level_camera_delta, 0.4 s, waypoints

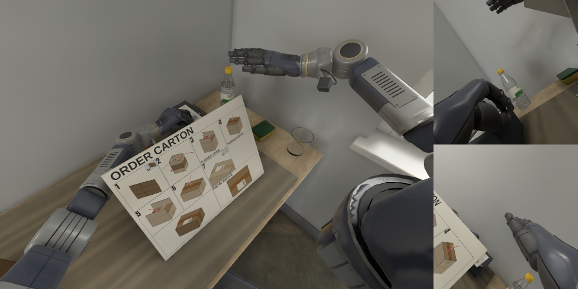R 107 327 504, -54 82 19, -77 -57 28, 28, tips 56 104 74, 26 141 100, 4 153 102, -18 145 97, -39 123 85. L -111 533 557, 52 67 54, -47 75 -48, 0, tips 15 -44 124, 24 -56 126, 7 -56 125, -10 -41 64, -22 -40 58. Base. Head -20 50. Camera 625, 0 77 64, 100 0 0

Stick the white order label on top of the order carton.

R500500500500500500501i500503496m500500500r500500500l500500500 L498495497500500500501t501487495i498509496m499508497r500500498l500500499 B500500500 E499500
